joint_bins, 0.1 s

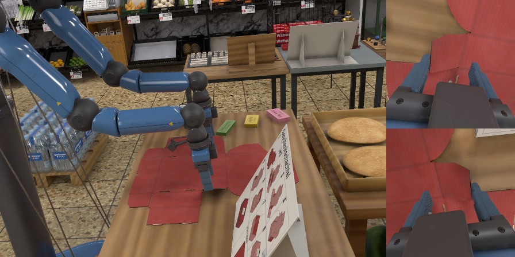R joints -1 30 61 3 -84 1, 638 -194 860, 13 5 -99, 0 -100 -5, 72. L joints -10 31 59 1 -83 10, 638 113 860, 13 -5 -99, -1 -100 4, 71. Torso joints 743. Base. Camera 722 -1316 1538, -9 91 -41, 99 6 -10

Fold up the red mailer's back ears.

128 128 128 128 128 128 190 128 128 129 128 128 128 190 128 128 128 128
